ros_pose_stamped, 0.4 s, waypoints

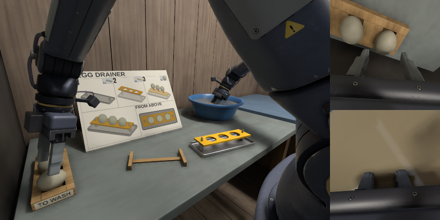R 633 -305 50, 25 43 -87, 87 -49 0, 31. L 466 477 85, -2 25 -97, -96 -27 -5, 57. Base. Camera 68 448 300, 77 -57 -28, -59 -81 1
right_pose: {position: {x: 0.6326, y: -0.3046, z: 0.0497}, orientation: {x: -0.834, y: -0.487, z: -0.224, w: 0.129}}
right_gripper: {position: 0.0311}
left_pose: {position: {x: 0.4664, y: 0.4773, z: 0.0848}, orientation: {x: -0.793, y: 0.595, z: 0.084, w: 0.096}}
left_gripper: {position: 0.0572}
base: {forward: 0.0000, left: 0.0000, turn_left: 0.000}

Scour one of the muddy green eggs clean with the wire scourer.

right_pose: {position: {x: 0.6325, y: -0.3044, z: 0.0498}, orientation: {x: -0.834, y: -0.487, z: -0.225, w: 0.130}}
right_gripper: {position: 0.0298}
left_pose: {position: {x: 0.4661, y: 0.4779, z: 0.0821}, orientation: {x: -0.879, y: 0.459, z: 0.075, w: 0.101}}
